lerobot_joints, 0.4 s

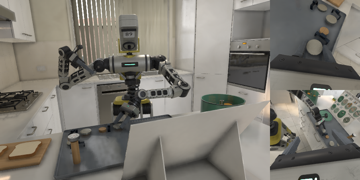R joints -9 62 59 135 -50 92 -47, 260 -256 309, 33 76 -56, 91 -11 40, 110. L joints 55 24 -78 101 -141 45 26, 475 -77 31, 44 -63 -64, -82 -57 1, 55. Torso joints 463. Base. Camera 1376 -3 430, -97 2 -23, 4 100 -4
{"right_j1.pos": -8.7, "right_j2.pos": 61.9, "right_j3.pos": 59.0, "right_j4.pos": 134.8, "right_j5.pos": -50.0, "right_j6.pos": 91.7, "right_j7.pos": -47.0, "right_grip.pos": 100, "left_j1.pos": 55.5, "left_j2.pos": 24.0, "left_j3.pos": -78.0, "left_j4.pos": 101.1, "left_j5.pos": -140.6, "left_j6.pos": 45.5, "left_j7.pos": 25.8, "left_grip.pos": 50, "t1.pos": 462.9, "forward.pos": 0.0, "left.pos": 0.0, "turn_left.pos": 0.0}

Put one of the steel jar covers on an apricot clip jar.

{"right_j1.pos": -8.6, "right_j2.pos": 62.0, "right_j3.pos": 59.1, "right_j4.pos": 134.8, "right_j5.pos": -49.9, "right_j6.pos": 91.6, "right_j7.pos": -46.9, "right_grip.pos": 100, "left_j1.pos": 58.1, "left_j2.pos": 25.4, "left_j3.pos": -76.4, "left_j4.pos": 104.7, "left_j5.pos": -138.5, "left_j6.pos": 49.2, "left_j7.pos": 27.4, "left_grip.pos": 41, "t1.pos": 462.3, "forward.pos": 0.0, "left.pos": 0.0, "turn_left.pos": 0.0}
